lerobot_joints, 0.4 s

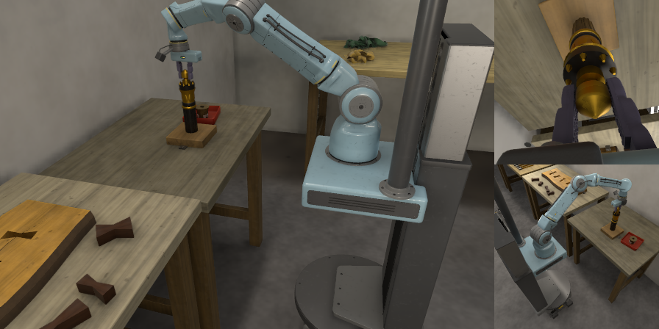R joints -7 50 -42 64 5 91 38, 678 -136 1030, 0 0 -100, -99 11 0, 28. Torso joints 519. Base. Camera 68 1087 1419, 26 -83 -49, -96 -28 -3
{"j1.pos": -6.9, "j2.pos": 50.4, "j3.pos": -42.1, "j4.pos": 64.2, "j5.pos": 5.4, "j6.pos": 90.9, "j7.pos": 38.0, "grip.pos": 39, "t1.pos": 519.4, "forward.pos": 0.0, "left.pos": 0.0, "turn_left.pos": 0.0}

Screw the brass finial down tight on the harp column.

{"j1.pos": -11.5, "j2.pos": 55.0, "j3.pos": -57.5, "j4.pos": 65.8, "j5.pos": 15.2, "j6.pos": 96.9, "j7.pos": 81.3, "grip.pos": 0, "t1.pos": 519.3, "forward.pos": 0.0, "left.pos": 0.0, "turn_left.pos": 0.0}
